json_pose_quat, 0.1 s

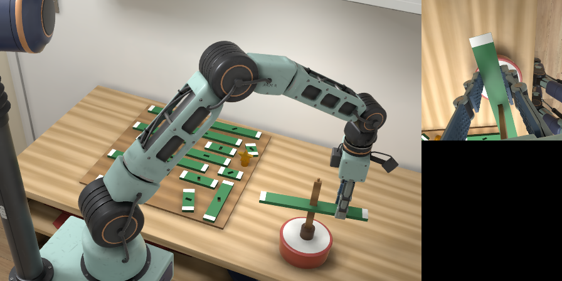R 419 -409 187, 0 0 -100, -98 -20 0, 33. Base. Camera -583 -447 1105, 73 29 -61, 39 -92 4
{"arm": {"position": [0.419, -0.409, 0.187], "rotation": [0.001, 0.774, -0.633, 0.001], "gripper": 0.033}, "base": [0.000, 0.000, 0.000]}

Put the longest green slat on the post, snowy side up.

{"arm": {"position": [0.419, -0.409, 0.148], "rotation": [0.000, 0.774, -0.633, 0.002], "gripper": 0.022}}
